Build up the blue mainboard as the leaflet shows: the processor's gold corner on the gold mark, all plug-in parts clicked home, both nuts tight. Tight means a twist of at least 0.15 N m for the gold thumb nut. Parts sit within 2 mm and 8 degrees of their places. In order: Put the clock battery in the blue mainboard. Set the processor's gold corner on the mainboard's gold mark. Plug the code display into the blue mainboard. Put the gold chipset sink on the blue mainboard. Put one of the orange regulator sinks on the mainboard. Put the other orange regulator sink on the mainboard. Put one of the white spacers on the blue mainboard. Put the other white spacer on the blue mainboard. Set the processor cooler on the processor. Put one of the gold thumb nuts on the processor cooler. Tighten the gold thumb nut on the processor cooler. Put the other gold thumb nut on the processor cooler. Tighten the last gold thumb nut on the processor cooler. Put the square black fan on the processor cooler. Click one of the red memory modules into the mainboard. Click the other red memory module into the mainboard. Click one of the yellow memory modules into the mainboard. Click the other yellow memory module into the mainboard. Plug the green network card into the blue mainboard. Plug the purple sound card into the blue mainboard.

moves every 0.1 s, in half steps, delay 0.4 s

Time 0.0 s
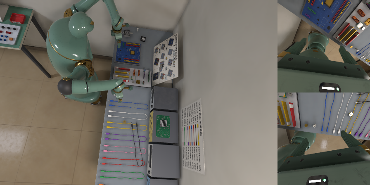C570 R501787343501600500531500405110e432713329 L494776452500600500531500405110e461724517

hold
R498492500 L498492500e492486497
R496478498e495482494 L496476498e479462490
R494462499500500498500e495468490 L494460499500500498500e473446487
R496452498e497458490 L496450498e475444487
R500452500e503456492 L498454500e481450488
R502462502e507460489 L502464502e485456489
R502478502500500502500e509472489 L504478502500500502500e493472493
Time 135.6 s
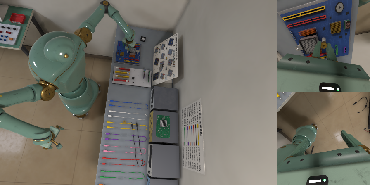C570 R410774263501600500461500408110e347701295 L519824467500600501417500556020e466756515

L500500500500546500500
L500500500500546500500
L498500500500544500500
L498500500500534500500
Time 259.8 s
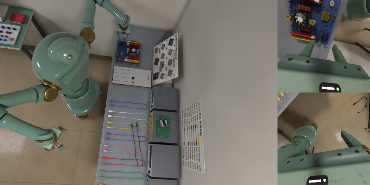C570 R413774262500600500459500409110e351701295 L505800480500600500400500506060e444740519

hold
hold
hold
hold
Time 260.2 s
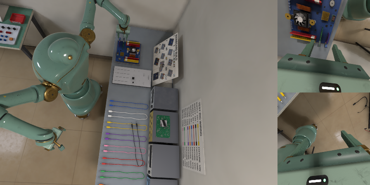C570 R413774262500600500459500409110e351701295 L505800480500600500400500506060e444740519

done
